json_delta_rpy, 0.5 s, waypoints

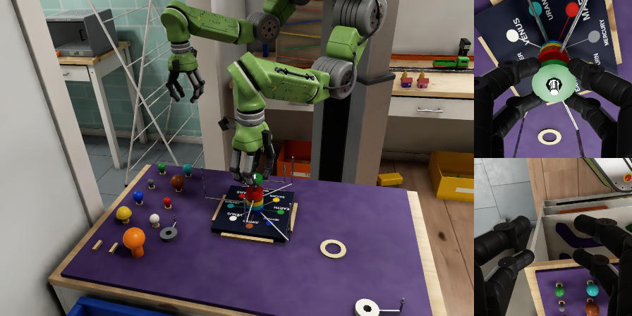R 420 -173 953, 0 0 -100, -72 70 0, 39, tips 19 -28 147, 18 27 147, -18 28 147, -18 -28 147. L 408 304 907, -1 0 -100, -88 -47 1, 23, tips 19 20 146, 18 -19 146, -18 -18 146, -18 20 146. Base. Camera 717 969 1408, -32 -79 -52, -91 41 -6

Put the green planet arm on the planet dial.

{"right": {"position": {"x": 0.0, "y": 0.0, "z": -0.2}, "thumb": {"thumb_x": 0.0, "thumb_y": -0.1, "thumb_z": 0.0}, "index": {"index_x": 0.0, "index_y": -0.1, "index_z": 0.1}, "middle": {"middle_x": 0.0, "middle_y": 0.2, "middle_z": 0.0}, "ring": {"ring_x": 0.0, "ring_y": 0.1, "ring_z": 0.1}}, "left": {"position": {"x": -0.3, "y": 0.0, "z": -25.7}, "rotation": {"roll": 0.0, "pitch": -0.1, "yaw": 0.0}, "grip": 0.07, "thumb": {"thumb_x": -0.5, "thumb_y": -3.5, "thumb_z": -0.5}, "index": {"index_x": 0.0, "index_y": 4.5, "index_z": -1.0}, "middle": {"middle_x": 0.0, "middle_y": 4.0, "middle_z": -1.0}, "ring": {"ring_x": 0.0, "ring_y": -4.5, "ring_z": -1.0}}, "base": {"forward": 0.0, "left": -0.1, "turn_left": 0.0}}
